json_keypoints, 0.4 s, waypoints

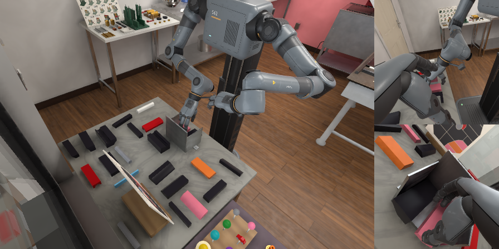R 403 79 81, 1 -4 -100, 97 25 0, 64, tips 17 7 124, 27 87 125, 6 87 124, -13 40 66. L 393 276 313, -48 -16 -86, -19 98 -8, 96, tips 17 13 122, 29 -106 123, 6 -107 125, -18 -107 121. Base. Camera 996 636 854, -52 -50 -69, -73 68 6
{"right": {"points": [401.7, 84.5, 201.0, 362.1, 68.9, 81.3, 443.2, 89.8, 81.0], "thumb": [17.2, 6.7, 123.6], "index": [27.2, 86.8, 124.6], "middle": [5.6, 87.0, 124.2], "ring": [-13.1, 40.1, 66.3]}, "left": {"points": [450.7, 295.6, 416.5, 381.8, 332.9, 308.6, 403.6, 219.3, 317.9], "thumb": [16.9, 12.7, 122.0], "index": [29.1, -106.0, 123.5], "middle": [5.6, -106.9, 124.6], "ring": [-18.0, -107.0, 121.0]}, "base": [0.0, 0.0, 0.000]}

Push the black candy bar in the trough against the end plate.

{"right": {"points": [405.2, 80.5, 197.5, 363.3, 78.9, 77.6, 446.7, 81.1, 77.5], "thumb": [17.1, 6.9, 123.6], "index": [26.8, 86.9, 124.6], "ring": [-13.3, 40.0, 66.4]}, "left": {"points": [450.6, 295.3, 416.5, 381.7, 332.6, 308.7, 403.5, 219.0, 317.9]}}
